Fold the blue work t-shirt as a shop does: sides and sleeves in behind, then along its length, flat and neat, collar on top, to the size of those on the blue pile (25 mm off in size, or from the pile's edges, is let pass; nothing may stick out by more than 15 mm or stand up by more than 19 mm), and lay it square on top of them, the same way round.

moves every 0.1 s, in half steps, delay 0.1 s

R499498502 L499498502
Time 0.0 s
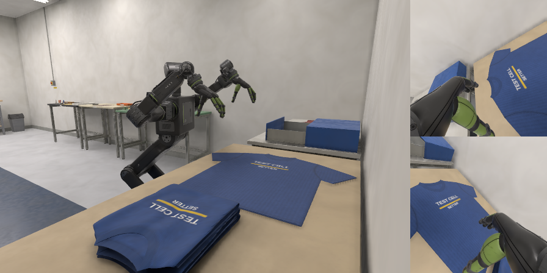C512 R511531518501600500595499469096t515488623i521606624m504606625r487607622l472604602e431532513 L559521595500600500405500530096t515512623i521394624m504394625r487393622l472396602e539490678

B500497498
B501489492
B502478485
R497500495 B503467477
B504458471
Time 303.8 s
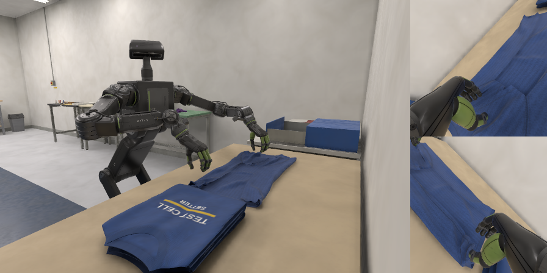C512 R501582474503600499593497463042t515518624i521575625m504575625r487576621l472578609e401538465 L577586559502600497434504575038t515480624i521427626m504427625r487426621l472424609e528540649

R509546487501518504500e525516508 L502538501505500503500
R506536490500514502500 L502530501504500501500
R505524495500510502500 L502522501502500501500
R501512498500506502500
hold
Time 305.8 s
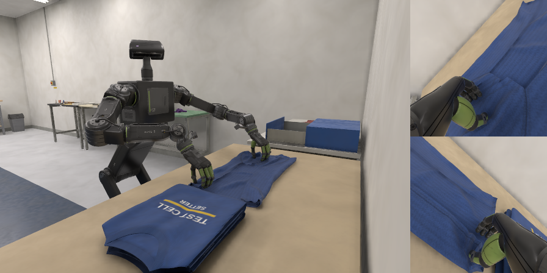C512 R503595472500600500588500452042t515518624i521575625m504575625r487576621l472578609e405543468 L578596559500600500435500576038t515480624i521427626m504427625r487426621l472424609e527543646

L498502500
hold
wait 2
R497500503t500505500i500495500m500496500r500495500l500494500 Lt500495500i500505500m500505500r500505500l500505500
R497502503
Rt500505500i500495500m500496500r500495500l500494500 Li500506500m500505500r500505500l500505500
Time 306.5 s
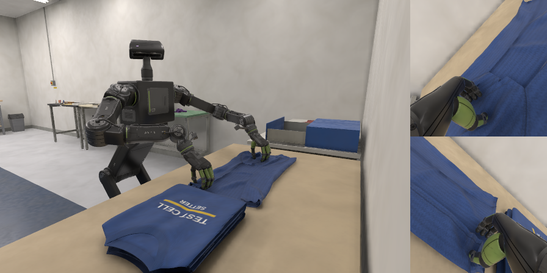C512 R503596472500600500588500452038t515520624i521573625m504573625r487573621l472574609e405543468 L578597559500600500434500576033t515477624i521429626m504429625r487429622l472427609e527544646

R498500500t500504500i500495500m500496500r500495500l500495500 Lt500496500i500506500m500505500r500505500l500505500
Rt500504500i500495500m500496500r500495500l500495500 Li500506500m500505500r500505500l500505500
Rt500504500i500495500m500496500r500495500l500495500 Lt500497500i500506500m500505500r500505500l500505500
Rt500504500i500495500m500496500r500495500l500495500 Lt500496500i500506500m500505500r500505500l500505500
Rt500504500i500495500m500496500r500495500l500495500 Lt500496500i500506500m500505500r500505500l500505500
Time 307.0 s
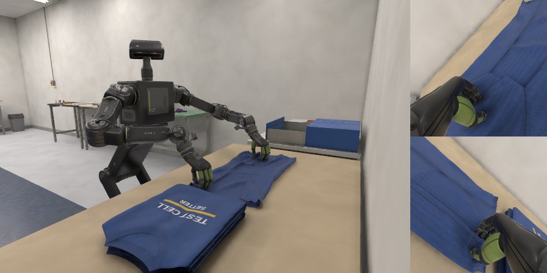C512 R502596472500600500588500452025t515527624i521565625m504567625r487565621l472566609e405544468 L578597559500600500435500576020t515472624i521438626m504437625r487436622l472435609e527544646

Rt500505500i500495500m500496500r500495500l500495500 Lt500496500i500507500m500505500r500505500l500505500
Rt500505500i500495500m500496500r500495500l500495500 Lt500496500i500507499m500505500r500505500l500506500
Rt500505500i500495500m500495500r500495500l501495500 Lt500496500i500508499m500505500r500505500l500506500
Rt500505500i500495500m500495500r500495500l501495500 Lt500495500i500507499m500505500r500505500l501506500
Rt500505500i500495500m500495500r500495500l500495500 Lt500495500m500506500r500505500l501506500
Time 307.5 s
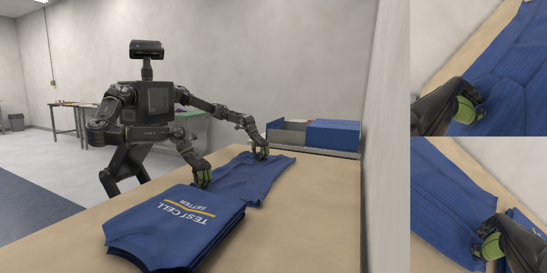C512 R502596472500600500588500452011t515533625i521558626m504560625r487558622l472558609e405544468 L578597559500600500434500576006t515467624i521447626m504444626r487444622l472443609e527544646

Rt500505500i500494500m500495500r500495500l500495500 Lt500495500i500505499m500506500r500505500l500506500
Rt500505500i500494500m500495500r500495500l500495500 Lt500494500m500506500r500505500l500505500
Rt500506500i500494499m500495500r500495500l500495500 Lt500492499m500506499r500505500
Rt500507499i500494498m500495500r500495500 Lt500491497i499505498m500503498
R499498502t500509499m500495500 Lt502478492i498512495m501507496
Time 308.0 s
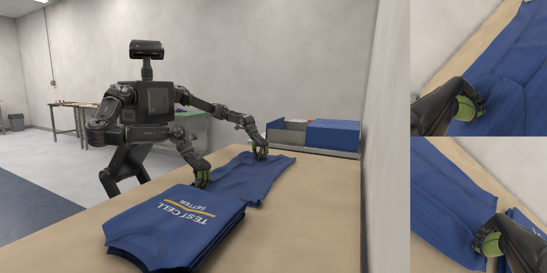C512 R502596472500600500588500452001t515537625i521552626m504554625r487551622l472551609e405544468 L578597559500600500434500576000t515465626i522449626m504450627r487451622l472451610e527544646

Rt500504499i499497499m500494499 Lt503467485i497519491m501510494
Rt500511496i499493498m500497498 Lt504464483i498521490m501511495
Rt502524491i498486495m501494496
Rt504535484i498480492m501491495 Lm502507496
R498496500t504538481i497479490m501490494 L499496502
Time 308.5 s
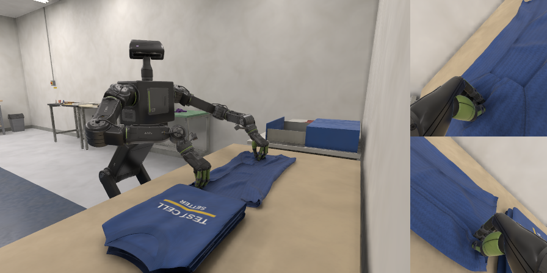C512 R502596472500600500588500452000t515538626i521552626m504552626r487547622l472549609e405544468 L578597559500600500434500576000t515463625i521449626m503454625r487453622l472451609e527544646

R498494500 L497494503
R498492500 L495488503500498500500
R496488501 L495484505
R494486501t504536482 L493478506500498500500
R494484501 L491474506500496500500
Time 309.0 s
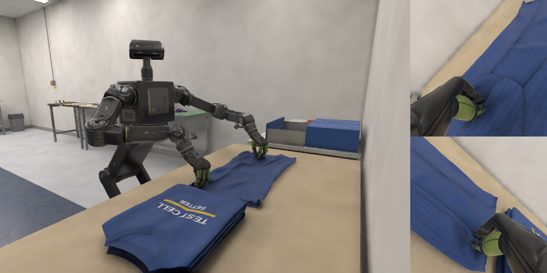C512 R502595472500600500588500452000t515539625i522552626m504553626r487547622l472549609e405543468 L577595560500600500434500575000t515463625i521448626m503454624r487453622l472451609e527543647

R494482501 L491472506500496500500
R494482501 L494472508500496500500
R496484501 L494474508
R496486501 L493478506500498500500
R496488501 L493482504500498500500
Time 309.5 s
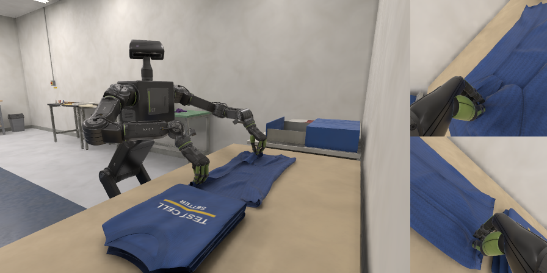C512 R501591472500600500588500452000t515539625i522552626m504553626r487547622l472549609e404541467 L575588562500600500432500573000t515463625i521448626m503454624r487453622l472451609e528541650

R496492501 L495488503
R496494501 L497492503
hold
hold
hold
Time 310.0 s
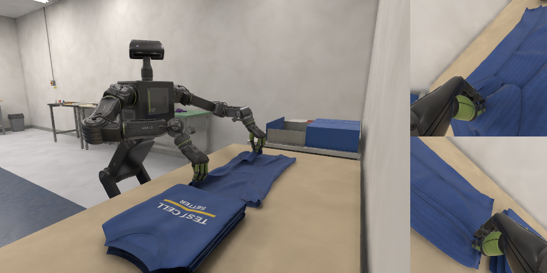C512 R500589472500600500588500452000t515539625i522552626m504553626r487547622l472549609e403541467 L575586562500600500431500572000t515463625i521448626m503454624r487453622l472451609e528540651

hold
hold
L498498500
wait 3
R499494502 L497488503500498500500
R497490503500500498500 L493478506500496500500
R493486504 L490466509500496500500e504482509
R489484505 L486458510500496500500
R487482505498500499500 L481452515500494500500
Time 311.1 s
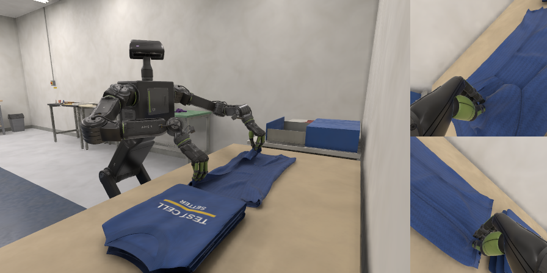C512 R500588473500600500588500452000t515539625i522552626m504553626r487547622l472549609e402540466 L573581563500600500429500571000t515463625i521448626m503454624r487453622l472451609e529537653

R485482506 L475450516500494500500
R483484506500500498500 L472450519500494500500
R482486509500500498500 L470456520500494500500
R482490509500500498500 L470462520500492500500
R482494509500500498500 L468468520500492500500
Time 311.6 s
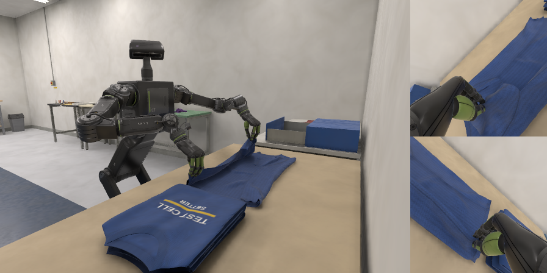C512 R496584474502600499588497452000t515539625i522552626m504553626r487547622l472549609e398538465 L566569568500600500425500566000t515462625i521448626m503454624r487453622l472451609e528533658

R478498510497500497500 L463474524502494501500
R476498512496500493500 L459478525503494503500
R474500513496500493500 L455480528503494503500
R472502513496500493500 L451482529503494503500
R472502513496500493500 L450486529503494505500
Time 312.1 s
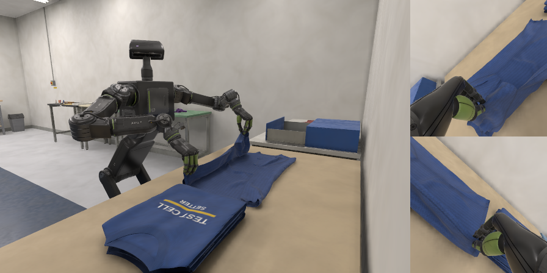C512 R490584477507600496587491452000t515539625i522552626m504553626r487547622l472549609e390538466 L555562575498600502421498561000t515462625i521448626m503454624r487453622l472451609e526530664

R472504513496500493500 L451490527503494505500
R470508514496500493500 L453496526503492505500t504465483e494488518
R467512516496500491500 L451502527504494507500
R465520517495500489500 L452508524504494507500
R465526517493500489500 L452516524506494509500
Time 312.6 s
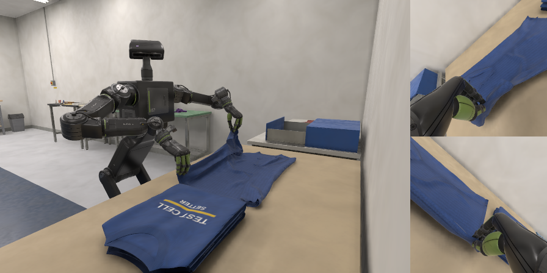C512 R482587480516598491586482452000t515539625i522552626m504553626r487547622l472549609e381537467 L542562582493600504417492556000t515462625i521448626m503454624r487453622l472451609e524528670

R471528517493500489500 L454520522506496509500
R477526514495500489500m501488494 L458524521506496509500
R482520511496500491500 L463524517506498509500
R485514508496500493500 L470522514504500509500
R491510506497500495500 L478518512504500507500
